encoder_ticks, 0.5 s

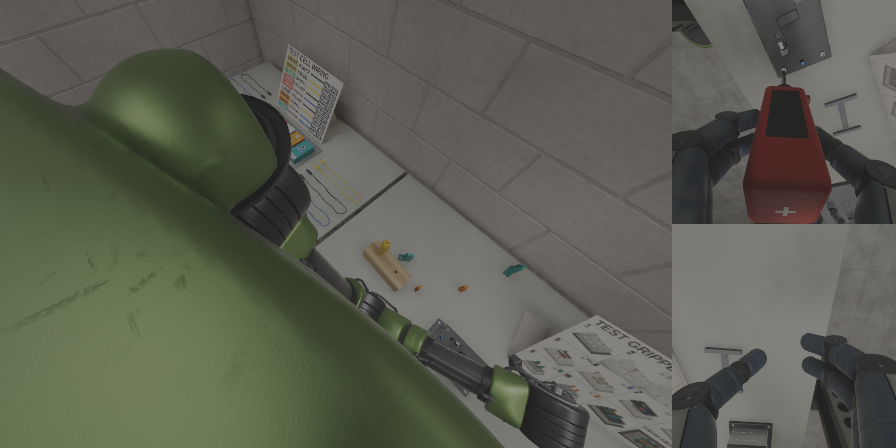R joints 78 19 94 42 -106 107, 251 -690 179, 0 0 -100, -99 -17 0, 30, tips 0 -24 146, 12 23 146, -12 23 146. L joints -72 24 94 -20 -80 -136, 284 -341 232, -8 -19 -98, 88 -47 2, 36, tips 0 27 144, 12 -26 146, -12 -26 146. Torso joints 724. Base. Camera 73 41 888, 29 33 -90, 75 -66 0
2939,2265,3119,2526,841,3262,30,0,-24,146,12,23,146,-12,23,146,1231,2324,3120,1820,1135,505,36,0,27,144,12,-26,146,-12,-26,146,724,0,0,2048

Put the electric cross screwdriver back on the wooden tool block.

2939,2265,3120,2526,841,3262,30,0,-24,146,12,23,147,-12,23,147,1290,2231,3330,1824,1029,464,21,0,4,136,12,-5,139,-12,-7,140,724,0,0,2048
